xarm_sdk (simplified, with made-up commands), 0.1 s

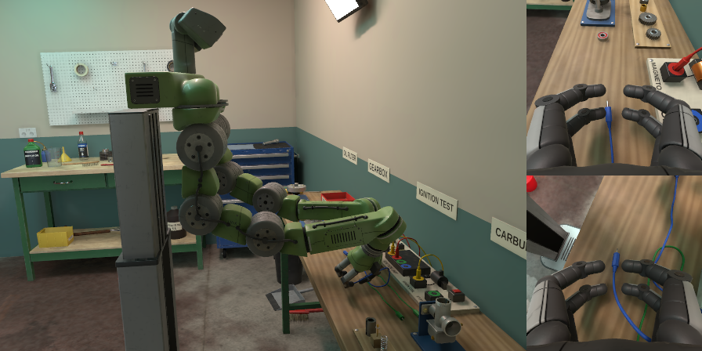R 485 -109 35, -19 54 -82, 94 35 1, 20, tips 18 -19 131, 18 17 131, -18 18 130, -18 -18 130. L 552 172 51, 1 77 -64, 100 0 0, 21, tips 18 19 131, 18 -19 131, -18 -19 131, -18 19 131. Base. Camera 147 -1241 585, 8 98 -20, 100 -8 -3
right.set_servo_cartesian([485.3, -108.5, 34.5, 179.4, -34.7, 110.7])
right.set_gripper_position(135)
right.move_thumb(18.4, -18.8, 130.6)
right.move_index(18.4, 17.3, 130.5)
right.move_middle(-18.4, 17.5, 130.1)
right.move_ring(-18.4, -17.9, 130.5)
left.set_servo_cartesian([551.9, 171.7, 51.2, 179.8, -50.1, 89.9])
left.set_gripper_position(143)
left.move_thumb(18.4, 18.7, 130.8)
left.move_index(18.4, -18.6, 130.6)
left.move_middle(-18.4, -18.9, 130.7)
left.move_ring(-18.4, 19.0, 130.9)
base.move(0.0, 0.0, 0.0)

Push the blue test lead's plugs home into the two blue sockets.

right.set_servo_cartesian([484.8, -100.7, 41.8, 179.3, -42.7, 109.3])
right.set_gripper_position(148)
right.move_thumb(18.4, -19.1, 130.4)
right.move_index(18.4, 18.7, 130.9)
right.move_middle(-18.4, 18.9, 130.5)
right.move_ring(-18.4, -19.4, 130.8)
left.set_servo_cartesian([552.6, 171.0, 51.4, 179.9, -50.3, 89.8])
left.set_gripper_position(144)
left.move_thumb(18.4, 19.4, 131.6)
left.move_index(18.4, -18.8, 130.8)
left.move_middle(-18.4, -19.0, 131.0)
left.move_ring(-18.4, 18.9, 130.9)
